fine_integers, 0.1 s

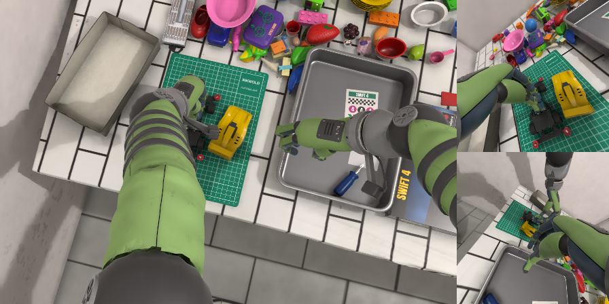R 661 -14 669, 1 0 -100, 10 99 0, 36, tips 15 16 147, 23 66 144, 6 67 144. L 691 222 593, -13 0 -99, -99 2 13, 4, tips 15 -32 146, 23 -51 144, 6 -51 144. Camera 454 86 1480, 21 5 -98, 24 -97 0
66059,-1429,66865,1642,31304,30,3575,1458,1572,14651,2310,6615,14370,650,6679,14369,69130,22238,59313,21261,-21795,-1472,390,1494,-3214,14597,2297,-5100,14376,591,-5108,14379

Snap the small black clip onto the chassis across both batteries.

66060,-1393,66874,1637,31302,22,3573,1472,1639,14655,2307,6611,14367,647,6687,14364,69012,22428,58658,21235,-21727,-1585,383,1500,-3163,14606,2298,-4988,14319,593,-5110,14378
